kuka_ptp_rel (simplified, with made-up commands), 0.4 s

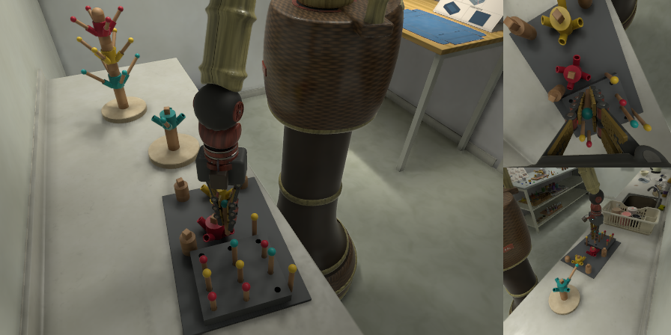R joints -55 43 39 75 0 22 -21, 370 489 116, 1 1 -100, -97 25 -1, 11. Torso joints 528. Base. Camera 385 1003 697, -11 -75 -65, -99 15 -1

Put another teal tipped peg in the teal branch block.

PTP_REL {A1 10.95, A2 -12.63, A3 5.01, A4 10.86, A5 21.52, A6 -0.55, A7 -6.42}
GRIP(0.0)
